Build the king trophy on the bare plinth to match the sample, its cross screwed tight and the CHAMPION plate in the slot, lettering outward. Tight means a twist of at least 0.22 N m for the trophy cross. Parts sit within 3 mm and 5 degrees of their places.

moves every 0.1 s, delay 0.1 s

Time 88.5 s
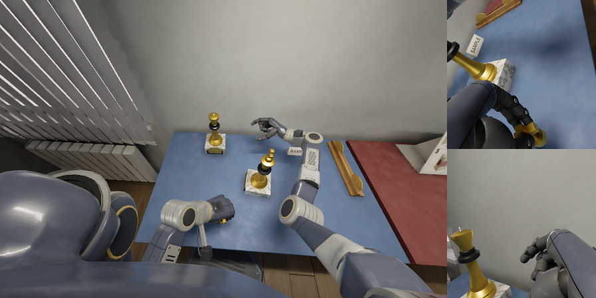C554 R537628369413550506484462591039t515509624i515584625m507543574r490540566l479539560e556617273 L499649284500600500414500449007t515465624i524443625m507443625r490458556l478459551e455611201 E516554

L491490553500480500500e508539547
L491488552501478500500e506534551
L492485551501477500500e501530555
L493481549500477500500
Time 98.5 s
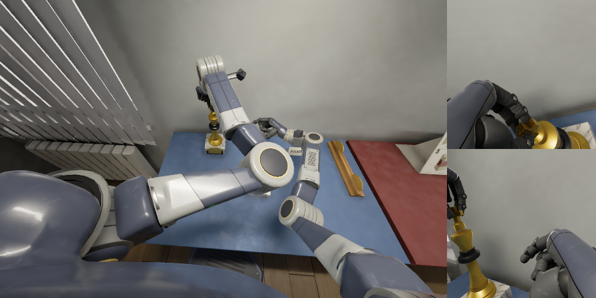C554 R537628369413550506484462591039t515509624i515584625m507543574r490540566l479539560e556617272 L487602380500600500509500400006t515465624i523441625m505446624r490460561l479459555e520567286 E516553

L499500501500550500500t503472487i498515494m500511494l500500498
L500500501500553500500t502474489m499510495r500499497l500500498
L501499501500556500500t501475490i499514495l500499498
L501499500500558500500t501476490i498513495m500509495e465490543
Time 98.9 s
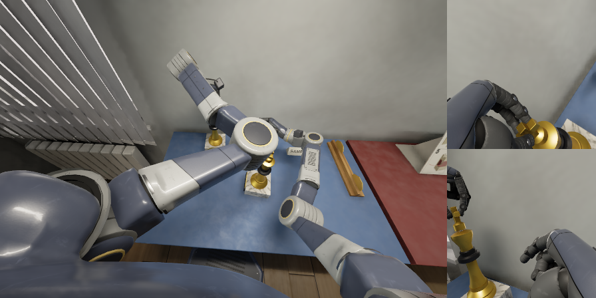C554 R537628369413550506484462591039t515509624i515584625m507543574r490540566l479539560e556617273 L488602381499600500435499424007t515465624i524442625m505445624r490459557l478459552e511563301 E516554

L502500500500559499500t501477491i498512496m500508496r500499499l500499499
L502499499499558499500t501478491i498511496
L501499498499556500500m500507496r500498499e457495532
L501500498499552500500t501483494i498508497m500506497
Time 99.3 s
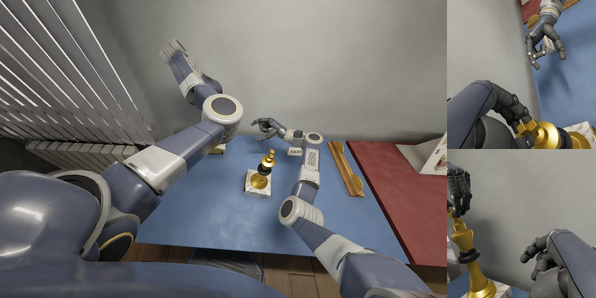C554 R537628369413550506484462591039t515509624i515584625m507543574r490540566l479539560e556617272 L489602381500600501401500510007t515465624i524442625m506445624r490458556l478458551e494560317 E516553

L501499497499537500500t500494498i499503499m500503499r499500500
L500499497499520500500t500501500i500499500m499500500r500501500
L500500497500508500500t500502500i500499500m500498500
L500500497500502500500t500503500i500498500m500497500r500501500
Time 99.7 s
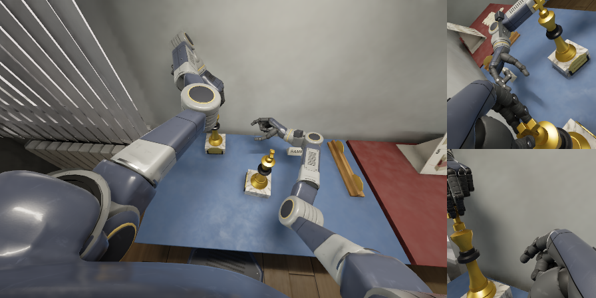C554 R537628368413550506484462591039t515509624i515584625m507543574r490540566l479539560e556617272 L489602380500600500407500536011t516467624i524440625m505444624r490458556l478458551e485559321 E516553

Lt499504500i500497500m500496500
Lt499505500i500494500m500493501r500501504l500500502
Li500496500m500493501l500502505
Lt500501500m501495501r500501507l500501503
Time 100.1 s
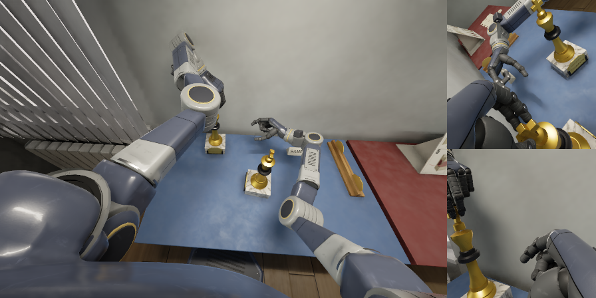C554 R537628368413550506484462591039t515509624i515584625m507543574r490540566l479539560e556617272 L489602380500600500407500537022t515472624i524435625m506437625r490460559l478459554e485559321 E516553

Ll501502505
Lr500500504
Lm500499500r500500502
L499499498r500500502l500500502
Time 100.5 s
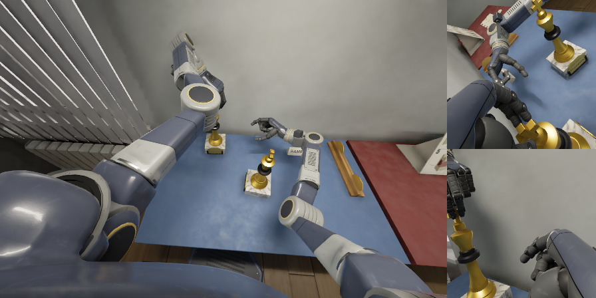C554 R537628368413550506484462591039t515509624i515584625m507543574r490540566l479539560e556617272 L489602380500600500407500537023t515472624i524434625m506435625r490460565l479461558e485559321 E516553

hold
L500499498
L500497498500495500500
L500492499500483500500
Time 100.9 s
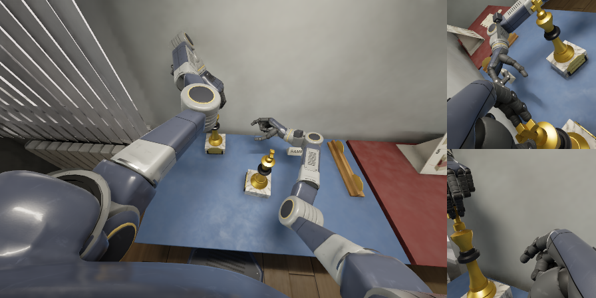C554 R537628368413550506484462591039t515509624i515584625m507543574r490540566l479539560e556617272 L489601380500600500405500530023t515472624i524434625m506434625r490460566l479461560e486559321 E516553

L499489499500469500500e522494489
L499489499500455500500
L499492498500446500500
L499496498500443500500e540503467
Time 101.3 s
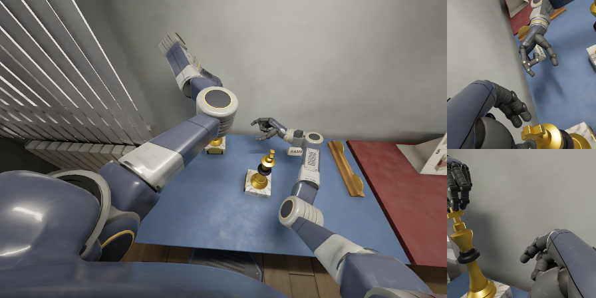C554 R537628368413550506484462591039t515509624i515584625m507543574r490540566l479539560e556617272 L488598380500600500404500471023t515472624i524434625m506434625r490460566l479461560e500558312 E516553

L498499498500442501500e538506463
L498500498500442501500
L498499498500444501500e530514459
L498499498500448501500e524510462
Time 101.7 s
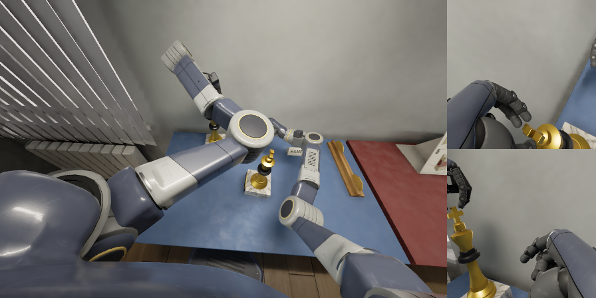C554 R537628369413550506484462591039t515509624i515584625m507543574r490540566l479539560e556617272 L487598380501600499462499408023t515472624i524434625m506434625r490460566l479461560e515562295 E516553

L499499498501452501500e517508469
L499499499500453501500
L499500499500454501500
L500501499500454502500
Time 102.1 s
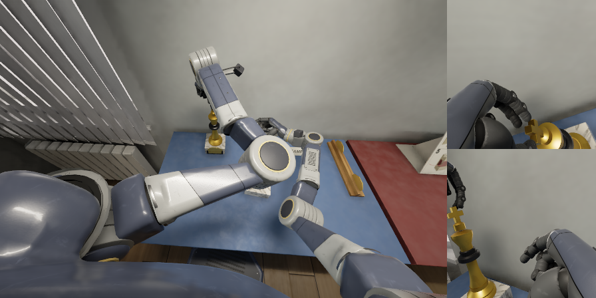C554 R537628369413550506484462591039t515509624i515584625m507543574r490540566l479539560e556617272 L487598379501600500541499409023t515472624i524434625m506434625r490460566l479461560e520567285 E516553

L501502498500453501500
L499504498500453501500t500495500i500505500m500505500e492504515
L499508498500458500500
L499510499500467500500i500506500m500505500
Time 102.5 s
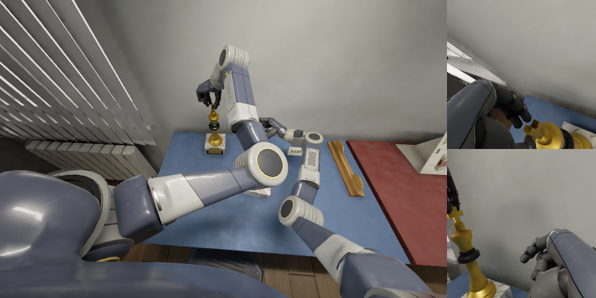C554 R537628369413550506484462591039t515509624i515584625m507543574r490540566l479539560e556617272 L487600379500600500585500448016t515469624i524438626m506438625r490460566l479461560e518571289 E516553

L499508499500487500500i500506500m500505500
L499504499500507500500t500501500i499501500m500505500
L499501499500526500500t501490497i499504498m500503498r500499499l500500499
L499500500500539499500t502474490i497511495m499509494r500500497l500500497e509501482
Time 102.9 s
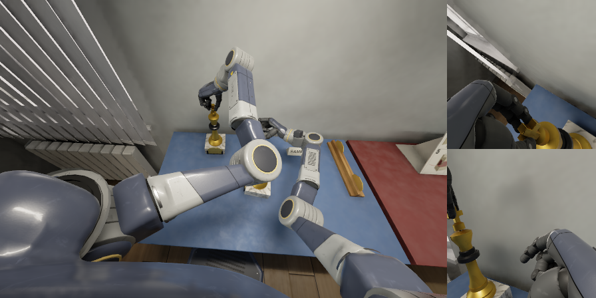C554 R537628368413550506484462591039t515509624i515584625m507543574r490540566l479539560e556617272 L487602379500600500582500443012t516469624i524440626m506443625r490460566l479461559e518573288 E516553

L499500500500544500500t504463482i497519492m499513491l501500497
L498499500500545500500t505464482i497520491m499513493r500500497
L499499501500546500500t505465482i496521491m499514493r500500497l501499498
L500499501500547500500r500500497l501500498
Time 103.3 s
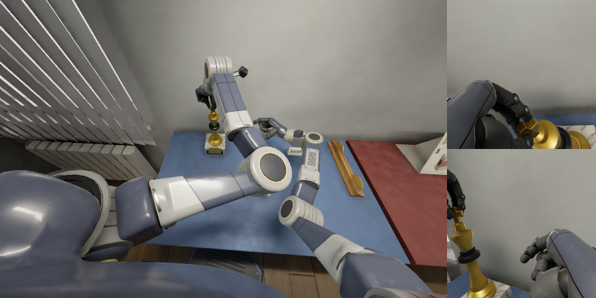C554 R537628369413550506484462591039t515509624i515584625m507543574r490540566l479539560e556617272 L487602380501600499528499404006t514464623i525442625m504445623r490460562l479460556e520570284 E516554

L500499500501548500500t506467483i496519492m501513493r500500497l500500498
L499499500501550500500t506468485i500520492m503510495r500500497l500500498
L500499501500552500500t504471486i499519492m503509495l500500498
L502499500500555500500t504473488i495516493r500499498l500499498e471488543
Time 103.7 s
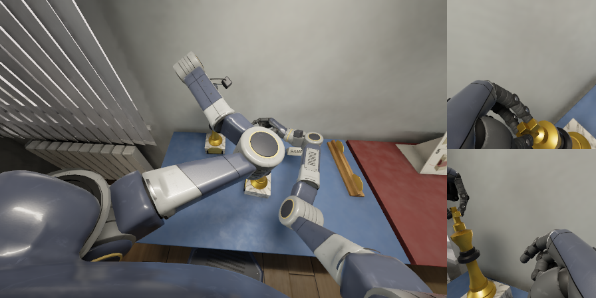C554 R537628369413550506484462591039t515509624i515584625m507543574r490540566l479539560e556617272 L487602380500600500455500411006t514465623i525442625m505445623r491460559l479460553e514564296 E516553

L502499499500558500500t504478491i496512495m501508496l500499498
L502499498500559500500t504477491i497513495r499499498e460491543
L502499498500558499500t504478491i498513495r499499499l500499499
L502499497500555499500m499507496
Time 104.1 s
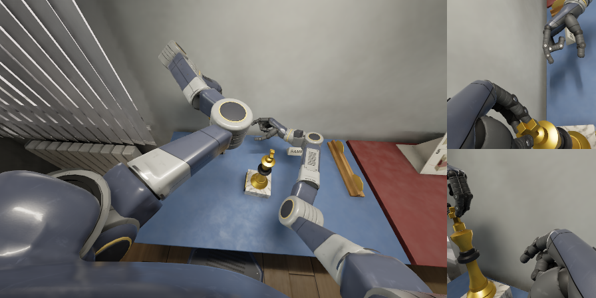C554 R537628368413550506484462591039t515509624i515584625m507543574r490540566l479539560e556617272 L488602380500600500401500489007t514465624i524442625m506445623r490459557l478459551e498560313 E516554

L501499496500552500500t503482493i498510496m499506497
L501499496499538500500t501492498i499504499m500503499
L500499497499520499500t500501500i500499500m501500500l500501500
L500499497500508499500t500502500i500499500m501498500
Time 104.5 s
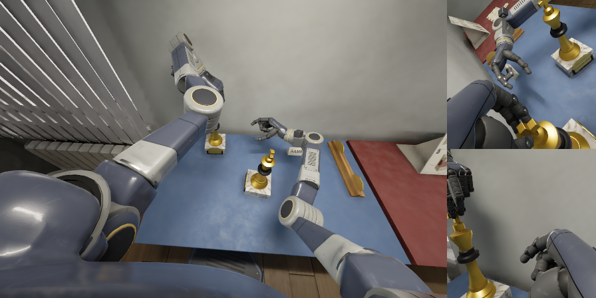C554 R537628368413550506484462591039t515509624i515584625m507543574r490540566l479539560e556617272 L489602380500600500407500536009t514466624i524440626m506445624r490459557l478459551e485560321 E516553

Lt500502500i500498500m500497500
Lt500503500i500497500m500496500
Lt501505500i500494500m500493501r500502503l501501503
Lt501504500i500496499m500494501r500501506
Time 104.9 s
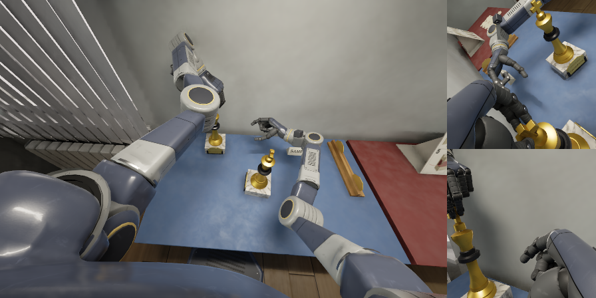C554 R537628368413550506484462591039t515509624i515584625m507543574r490540566l479539560e556617272 L489602380500600500407501537017t514470624i524436626m506440624r490459557l478460552e484560322 E516554

Lm500495501l501501506
Li500499500r500501503
L500499499i500500501r500500502l500500503
Lr500500502l500500502
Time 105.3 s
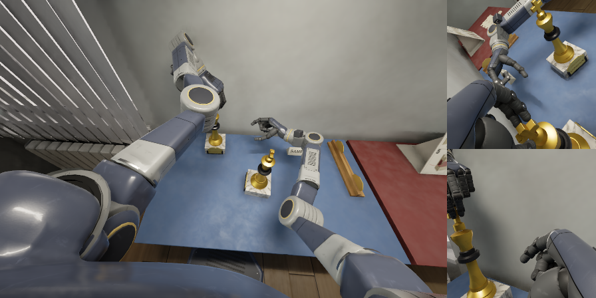C554 R537628368413550506484462591039t515509624i515584625m507543574r490540566l479539560e556617272 L489602380500600500407501537023t515473624i524434626m506435625r490460564l478461559e484560322 E516553

Ll500500502
Lr500500502
hold
L500498498500495500500e503495499
L500493499500484501500
L500489499500471501500
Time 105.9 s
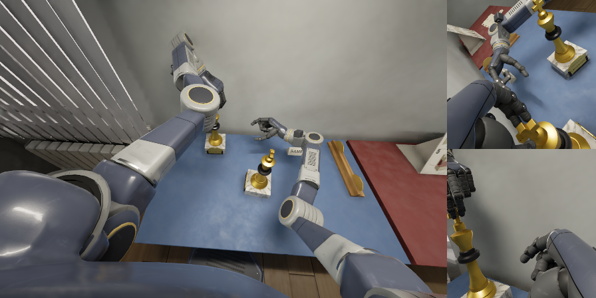C554 R537628368413550506484462591039t515509624i515584625m507543574r490540566l479539560e556617272 L489602380500600500405501531023t515473624i524434626m506435625r490460566l478461560e487559320 E516553

L499489498500458500500
L499492498501448500500e539501473
L498496499500444501500e539502469
L498498498500443501500e538505464
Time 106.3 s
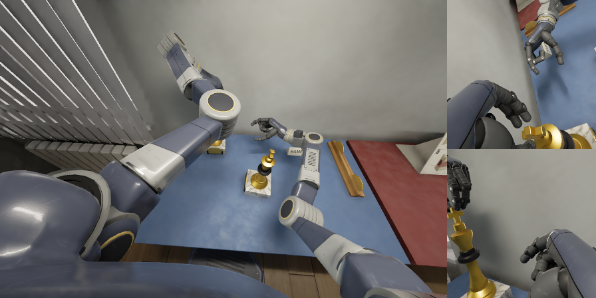C554 R537628368413550506484462591039t515509624i515584625m507543574r490540566l479539560e556617272 L488598380500600500407500464023t515473624i524434626m506435625r490460566l478461560e503559309 E516553

L498500498500443501500
L498500498500444501500
L498499498500447501500e524512463
L499499498501451501500e518507468
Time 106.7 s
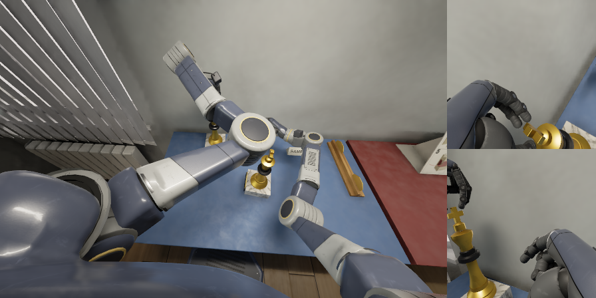C554 R537628369413550506484462591039t515509624i515584625m507543574r490540566l479539560e556617272 L487598380501600499476499403023t515473624i524434626m506435625r490460566l478461560e517564292 E516554

L499499498501453501500
L499499498500453501500
L500501499500453501500
L501502499500453501500e496511505
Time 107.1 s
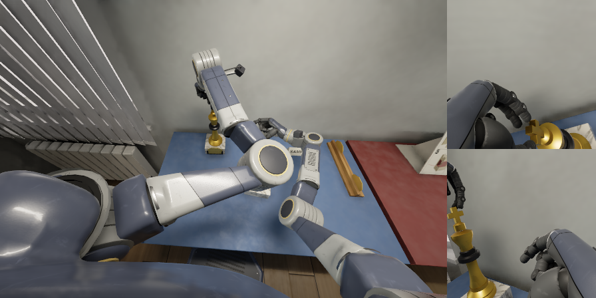C554 R537628369413550506484462591039t515509624i515584625m507543574r490540566l479539560e556617273 L487598379501600500538499408023t515473624i524434626m506435625r490460566l478461560e520570285 E516553

L500504498500453501500t500498501i500505500m500502501
L499507498500457501500t500496501i500506500m500504501
L499511499500465500500t500496500i500507499m500505500
L499509499t500494500i500506500m500506500e494498511
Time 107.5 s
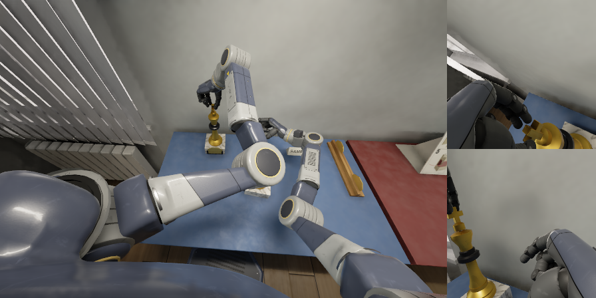C554 R537628369413550506484462591039t515509624i515584625m507543574r490540566l479539560e556617272 L487601379500600500590500456016t515470625i524440626m506438626r490460566l478461560e516572291 E516553

L499504499500503500500t500494500i500501500m500506500e501499499
L500500499500522499500t501486496i499506498m500505498r500499499l501500499e506503488
L499500499500537499500t503473488i497513494m499510494r500500497l501500497
L498500500500544500500t504470486i497517493m499510493
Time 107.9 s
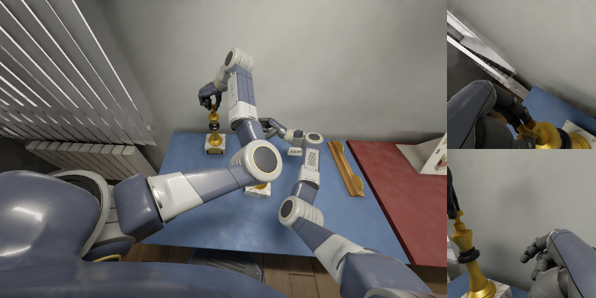C554 R537628369413550506484462591039t515509624i515584625m507543574r490540566l479539560e555617272 L487602379501600500574499433008t515465624i524441626m506444624r490460564l479461558e518573286 E516554

L498500501500545501500t503475489i497516493m499509495r500500497l501500497e506493490
L499500501500546500500t503473489i497518493m499510495r500500497l501500498e502491500
L499499501500547500500l500500498
L499499501500547500500t504474489r500500497l500500498
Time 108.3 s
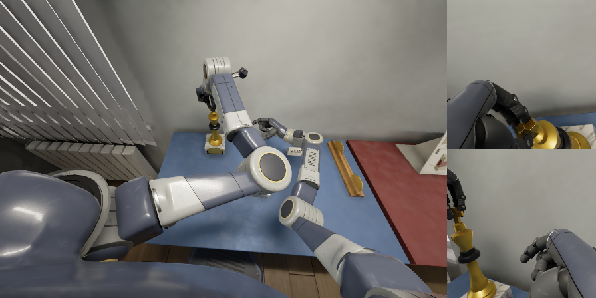C554 R537628369413550506484462591039t515509624i515584625m507543574r490540566l479539560e556617273 L487602380500600499523499403007t514465624i524442625m505445623r490460561l479461555e519570286 E516553

L500500500500549500500t504476490i497516494m501509496l500500498
L500500500501552500500t504478492i497514495m501507497r500499497l500499498
L500500500500555499500t504479492l500499498e473485542
L501500500499557499500t504480493i498513495m499507497
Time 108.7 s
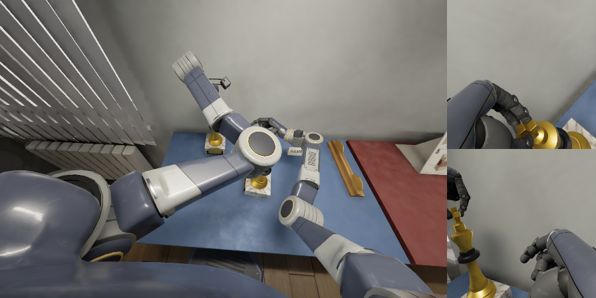C554 R537628369413550506484462591039t515509624i515584625m507543574r490540566l479539560e556617273 L488602381499600500440500420007t514465624i523442626m507445624r490460558l479460553e512564300 E516553

L502500500500558499500t503482493i498512495m499506497r500499499l500499499
L502500499500559500500t503482494m499505498l500499499e458493539
L501500498500557500500t503482494i498510496m500504498r500499499
L501499498499554499500
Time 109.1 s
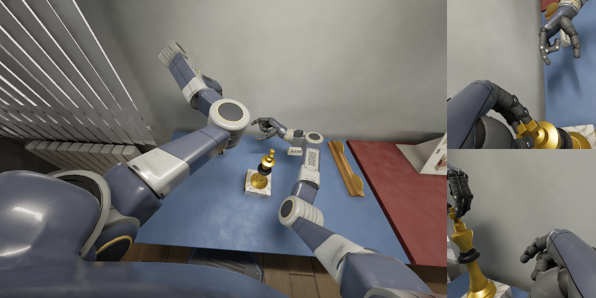C554 R537628369413550506484462591039t515509624i515584625m507543574r490540566l479539560e556617272 L489603381499600501401499484007t515466624i523442625m506445624r490459557l478459551e495561316 E516553

L501499498499542500500t501491497i499505498m500502499
L500500497499524500500t499500500i499500500m499500500
L500500497500511500500t499502500i499499500m500499500r500500501
Lt499503500i500498500m500497500
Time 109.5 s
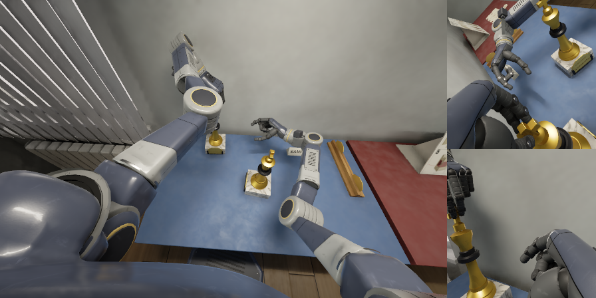C554 R537628368413550506484462591039t515509624i515584625m507543574r490540566l479539560e556617272 L489603380500600500406500535010t515467624i524440626m506445624r490458556l478459551e485560321 E516553

Lt499503500i500497500m500496500
Lt500505500i500494500m500492501r500501502l500501502
Lm500493501r500501504l500501503
Lt501502500
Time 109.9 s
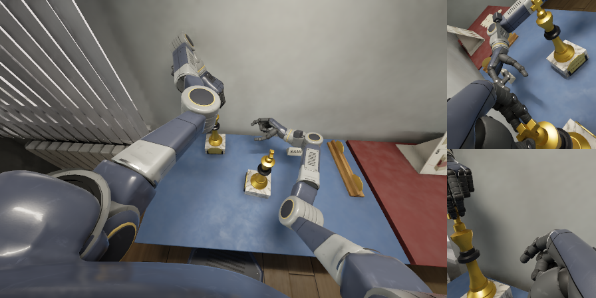C554 R537628368413550506484462591039t515509624i515584625m507543574r490540566l479539560e556617272 L489603380500600500407500537020t514472624i523436626m506438625r491459558l478459552e485561322 E516553

Ll501501505
L499499497t500499500m500499500r500500502
Ll501501504
L500499498r500500502l500500502
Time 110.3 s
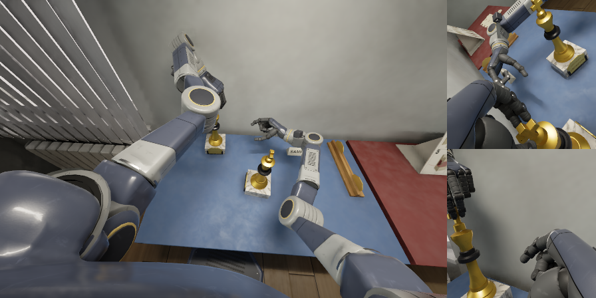C554 R537628368413550506484462591039t515509624i515584625m507543574r490540566l479539560e556617272 L489603380500600500407500537023t515473624i523434626m506435625r491460562l479461558e485561321 E516553

Lr500500502
Ll500500501
L500498498500497500500r500500502
L500493499500487500500
L499489499500474500500e519494490
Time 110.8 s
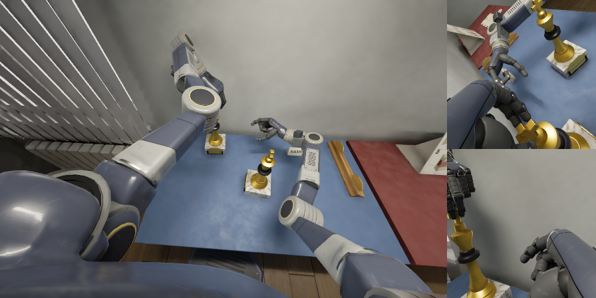C554 R537628368413550506484462591039t515509624i515584625m507543574r490540566l479539560e556617272 L489602380500600500405500533023t515472624i523434626m506435625r491460565l479461560e487561320 E516554

L499489499500458500500
L499491498500447500500
L498495498500444500500e539504469
L498498498500443501500e538504465
